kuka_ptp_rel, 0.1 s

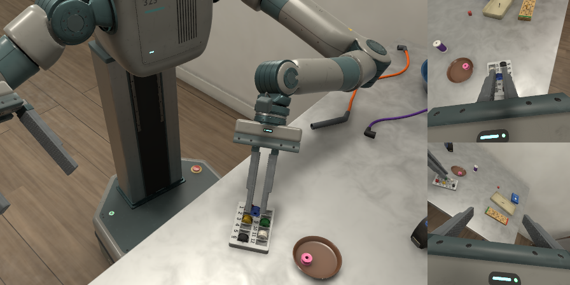R joints 4 64 44 135 -97 88 -8, 485 -461 258, 80 23 -55, 47 -81 35, 128. L joints 69 19 -73 116 -133 75 42, 597 -113 61, 44 -52 -73, -76 -65 0, 17. Torso joints 642. Camera 973 -506 724, -59 44 -68, 60 80 1

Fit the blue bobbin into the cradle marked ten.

L: PTP_REL {A1 0.69, A2 -0.72, A3 -0.16, A4 -2.28, A5 1.66, A6 0.42, A7 -1.50}
L: GRIP(13.7)
